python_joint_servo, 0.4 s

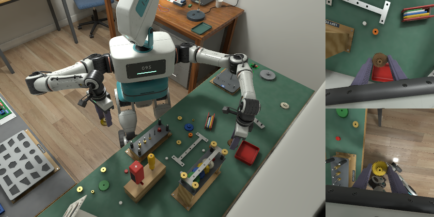R joints 111 59 -82 120 113 -106 -57, 350 -242 147, 0 0 -100, -84 -54 0, 49. L joints 108 41 -104 64 -76 94 -99, 570 333 87, -1 -1 -100, -86 51 0, 49. Torso joints 222. Base. Camera 1072 -153 1029, -63 17 -76, 24 97 2
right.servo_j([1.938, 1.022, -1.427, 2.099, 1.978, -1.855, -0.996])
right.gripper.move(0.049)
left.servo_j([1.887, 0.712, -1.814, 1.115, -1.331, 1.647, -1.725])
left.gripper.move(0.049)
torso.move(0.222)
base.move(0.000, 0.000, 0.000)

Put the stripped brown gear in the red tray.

right.servo_j([1.937, 1.022, -1.427, 2.099, 1.978, -1.856, -0.996])
right.gripper.move(0.040)
left.servo_j([1.805, 0.609, -1.802, 0.747, -1.367, 1.646, -2.271])
left.gripper.move(0.040)
